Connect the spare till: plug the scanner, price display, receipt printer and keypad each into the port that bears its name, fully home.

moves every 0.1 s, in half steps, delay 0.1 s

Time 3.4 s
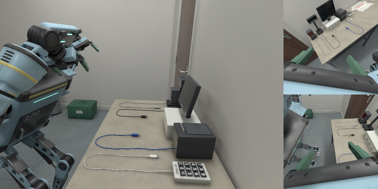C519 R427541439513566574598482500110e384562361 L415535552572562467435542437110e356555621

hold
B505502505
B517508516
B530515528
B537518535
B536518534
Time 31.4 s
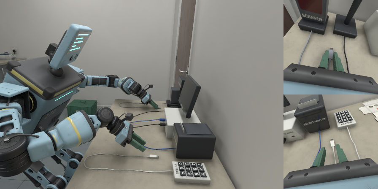C519 R506616406579561496495500400034e404587357 L533624540576565496495500400016e443594602

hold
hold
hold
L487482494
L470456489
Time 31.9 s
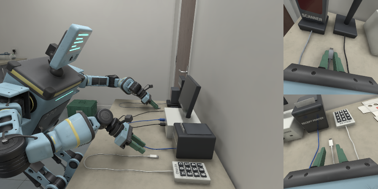C519 R506617406579562496495500400034e404587357 L532623540575566496494500400016e443594602

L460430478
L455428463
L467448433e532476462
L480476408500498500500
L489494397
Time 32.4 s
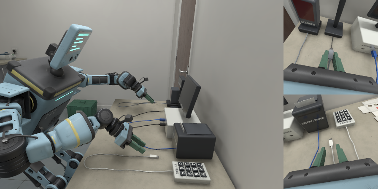C519 R506617406579562496495500400034e404587357 L523608525575566496495500400016e449589595

L492500396
L490500395
L492500396e535494413
L493500394
L493500394
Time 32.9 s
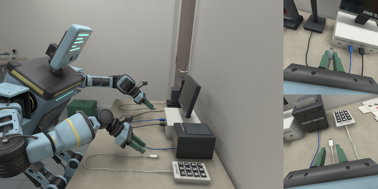C519 R506617406579562496495500400034e404587357 L521608496575566497495500400016e460589571

L492500396
L492500396
L490500395
L492500396
L493502398
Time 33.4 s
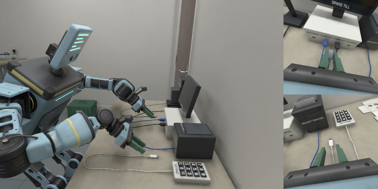C519 R506617406579562496495500400034e404587357 L519608467575566497495500400016e462588543

L497510409
L510526439
L523540469e492500470
L526534490e498492490
L523516497e500490496
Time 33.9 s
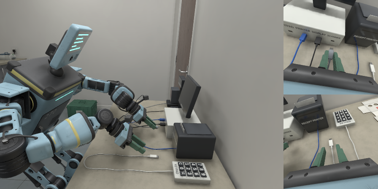C519 R506617406579562496495500400034e404587357 L523615452576565497496500400016e460587528

L513506499e500494496
L508500501
hold
L502502501
hold
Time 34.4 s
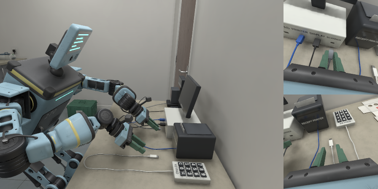C519 R506617406579562496495500400034e404587357 L525616452575566496495500400016e459586528

hold
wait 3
L513498499
L524498500
L522500499
L516500498
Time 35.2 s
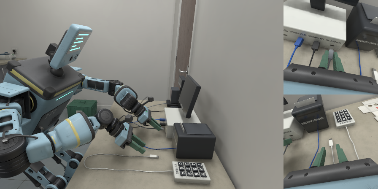C519 R506617406579562496495500400034e404587357 L528616452575566497495500400016e459586526

L513500499
L513500499
L514500498
L513498499
L511498500
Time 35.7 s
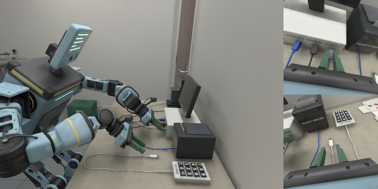C519 R505617406579561496495500400034e404587357 L531616452575566497495500400016e458586524

L511498500
hold
hold
L515502500
L522504501
L526506501
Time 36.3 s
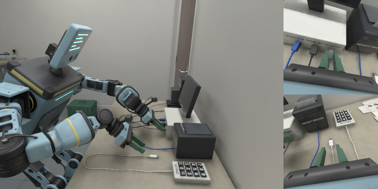C519 R505617406579561496495500400034e404587357 L532616452574567497495500400016e458585523

L529508500
L523510502
L522508501
L514506502
L505502502
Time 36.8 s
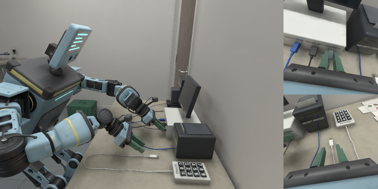C519 R505617406579561496495500400034e404587357 L533616452575566497495500400016e458585523

L502500501
L499498502
L497498501
hold
hold
L497498501500500500517
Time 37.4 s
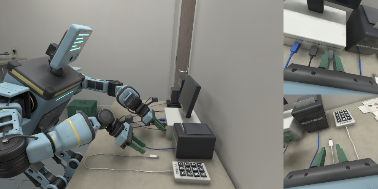C519 R506617406579562496495500400034e404587357 L533616452575566496495500400016e458586524

hold
hold
hold
hold
hold
R522510499 L484480502
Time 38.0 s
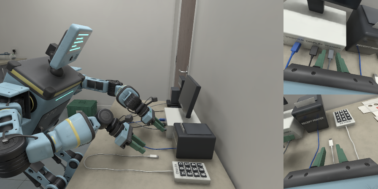C519 R506617406579562496495500400034e404587357 L532616452575566496495500400033e458585524

R545522498500502500500 L466458507
R547532499 L455448526500502500500
R536532498500502500500 L454452549501504503500
R522528499 L463462573501504503500
R512520499 L472478588500504504500
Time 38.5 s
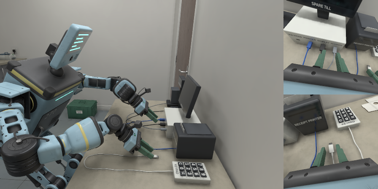C519 R515624405578562495494500400034e410591362 L521604462575566495493500400033e462581539

R503514499 L476486597500506504500
R500508500500500500466 L478488598500506504500
L478488598502506505500
R500504500500500500500 L478488598502506505500
L478488598500506504500e479494600
